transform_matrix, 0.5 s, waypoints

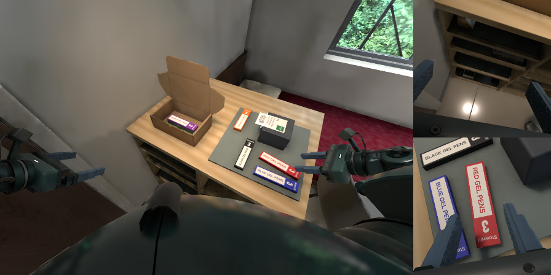R 306 -382 87, 54 45 -71, 64 -77 0, 50. L 409 279 144, 56 -43 -71, -61 -79 0, 110. Base. Head -12 50. Camera 104 -16 541, 63 -13 -77, -21 -98 0
right matrix: 0.545 0.637 0.545 0.306 0.452 -0.771 0.450 -0.382 0.706 0.001 -0.708 0.087; gripper: 0.050
left matrix: 0.558 -0.614 0.558 0.409 -0.433 -0.790 -0.434 0.279 0.707 0.001 -0.707 0.144; gripper: 0.110
base: 0.000 0.000 0.000
head: -0.208 0.874

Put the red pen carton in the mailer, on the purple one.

right matrix: 0.540 0.646 0.540 0.345 0.456 -0.764 0.457 -0.346 0.707 -0.001 -0.707 0.031
left matrix: 0.558 -0.614 0.558 0.409 -0.433 -0.789 -0.436 0.278 0.708 0.002 -0.706 0.144
